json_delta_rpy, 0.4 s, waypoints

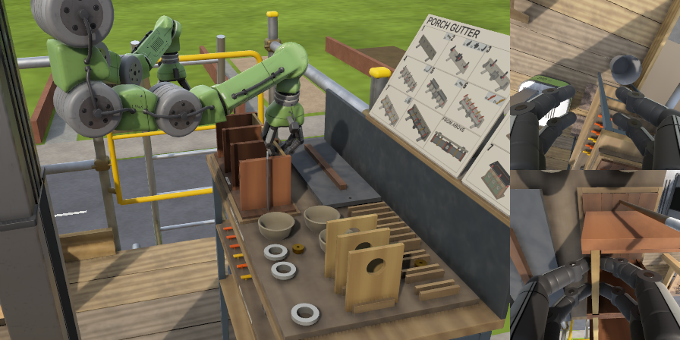R 522 -1 158, -3 22 -98, -100 3 3, 3, tips 18 -9 145, 18 10 146, -18 9 146, -18 -10 146. L 330 560 133, 0 0 -100, 97 26 0, 46, tips 18 31 146, 18 -31 147, -18 -31 147, -18 31 147. Base. Camera 123 -1152 685, 25 87 -43, 96 -29 -2

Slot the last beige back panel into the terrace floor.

{"right": {"position": {"x": -0.1, "y": -0.3, "z": 32.9}, "rotation": {"roll": -0.1, "pitch": 0.1, "yaw": 0.0}, "grip": 0.08, "thumb": {"thumb_x": 0.0, "thumb_y": -5.4, "thumb_z": -0.3}, "index": {"index_x": 0.0, "index_y": 5.1, "index_z": 0.1}, "middle": {"middle_x": 0.0, "middle_y": 5.1, "middle_z": 0.1}, "ring": {"ring_x": 0.0, "ring_y": -4.8, "ring_z": 0.1}}, "left": {"position": {"x": 0.6, "y": 0.2, "z": -0.2}, "thumb": {"thumb_x": 0.0, "thumb_y": 0.2, "thumb_z": -0.1}, "index": {"index_x": 0.0, "index_y": 0.3, "index_z": 0.1}, "middle": {"middle_x": 0.0, "middle_y": 0.3, "middle_z": 0.1}, "ring": {"ring_x": 0.0, "ring_y": 0.3, "ring_z": 0.1}}, "base": {"forward": 0.1, "left": 0.0, "turn_left": 0.0}}
